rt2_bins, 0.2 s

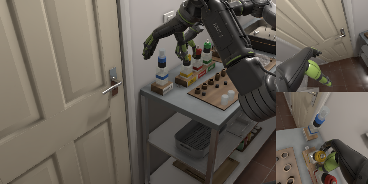R 563 -250 156, -21 -6 -98, 93 30 -21, 47, tips 15 16 125, 24 78 126, 6 78 125, -10 40 66, -22 39 59. L 462 338 442, 0 0 -100, -100 0 0, 96, tips 15 12 123, 21 -106 124, 4 -106 125, -13 -107 122, -28 -104 102. Base. Camera 190 1091 831, 38 -75 -54, -90 -42 -4

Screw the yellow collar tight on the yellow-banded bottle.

0 128 128 128 128 128 128 159 128 130 128 128 123 128 128 126 128 128 128 128 128 128 128 128 128 128 128 128 128 0 128 128 128 128 128 128 128 128 128 128 128 128 128 128 128 128 128 128
